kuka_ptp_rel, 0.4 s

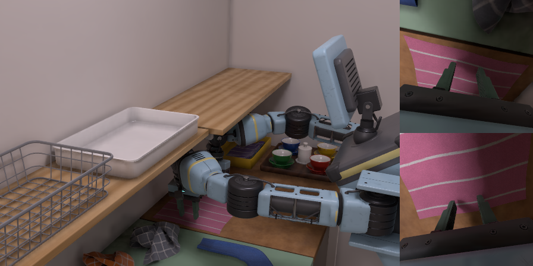R joints 133 9 -109 51 -65 77 -50, 667 -75 33, 0 14 -99, 100 -3 0, 42. L joints 125 16 -91 53 -80 85 -55, 669 120 33, -2 -16 -99, 100 -3 -2, 42. Torso joints 298. Base. Camera 25 1479 842, 38 -86 -33, -91 -41 0

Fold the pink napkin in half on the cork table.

R: PTP_REL {A1 -0.88, A2 0.27, A3 -1.18, A4 1.11, A5 -1.33, A6 -0.89, A7 1.45}
L: PTP_REL {A1 -0.86, A2 -1.90, A3 -1.07, A4 -2.33, A5 -1.32, A6 -0.50, A7 -1.32}
